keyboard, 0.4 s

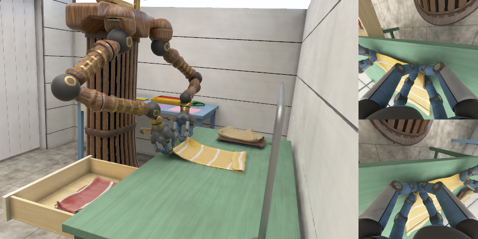R -24 506 1467, 31 85 42, 80 -47 37, 7, tips 0 -15 178, 9 -2 174, 3 12 177, -12 -1 177. L 55 506 1691, -2 85 -52, -39 47 79, 5, tips 0 12 178, 8 1 176, 2 -12 177, -15 0 178. Base. Camera 1343, 2 22 98, 100 -7 0

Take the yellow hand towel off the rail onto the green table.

R> a1 r1 s1 x7 thumb 0 -3 1 index 4 0 2 middle 0 4 2 ring -4 0 2 L> r1 w1 x5 thumb 0 4 1 index 4 0 2 middle 0 -4 2 ring -3 0 2
